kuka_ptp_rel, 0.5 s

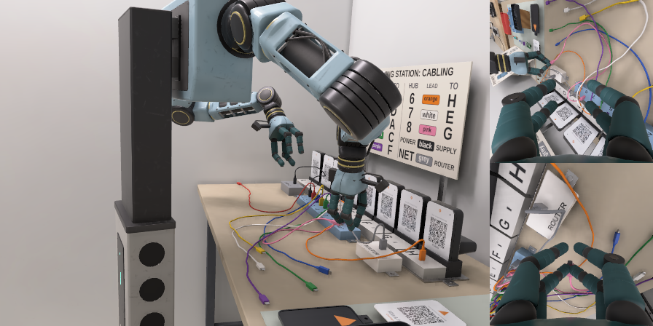R joints 16 63 -54 126 46 -70 -147, 332 -210 102, 11 12 -99, -91 -39 -15, 6, tips 19 -12 131, 19 11 131, -19 4 127, -19 -9 130. L joints 3 46 -28 129 74 -70 -46, 330 63 215, -1 -71 -71, 0 71 -71, 44, tips 18 30 131, 19 -30 131, -19 -30 131, -19 30 131. Torso joints 840. Base. Camera -282 -970 407, 40 90 -18, 91 -40 3

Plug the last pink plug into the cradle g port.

R: PTP_REL {A1 -1.23, A2 -3.52, A3 3.98, A4 -4.67, A5 14.12, A6 5.62, A7 4.79}
R: GRIP(6.8)
L: PTP_REL {A1 4.67, A2 -11.21, A3 -11.38, A4 -4.59, A5 -12.79, A6 0.65, A7 5.39}
L: GRIP(43.7)
